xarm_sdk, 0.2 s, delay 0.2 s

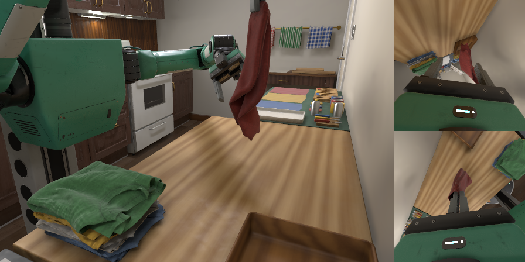R 628 5 418, 11 1 -99, -71 -70 -8, 3. L 533 163 220, 44 -71 -55, 82 6 58, 80. Base. Camera 773 -576 352, -41 85 -32, 90 43 -1
right.set_servo_cartesian([628.1, 4.9, 417.8, -175.4, -4.1, -45.4])
right.set_gripper_position(27)
left.set_servo_cartesian([533.3, 163.1, 220.2, 133.9, 37.0, 62.0])
left.set_gripper_position(622)
base.move(0.0, 0.0, 0.0)

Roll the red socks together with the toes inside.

right.set_servo_cartesian([628.3, 4.8, 417.7, -175.5, -4.1, -45.3])
right.set_gripper_position(7)
left.set_servo_cartesian([560.7, 165.8, 215.8, 136.9, 43.1, 56.4])
left.set_gripper_position(599)
base.move(0.0, 0.1, 0.0)
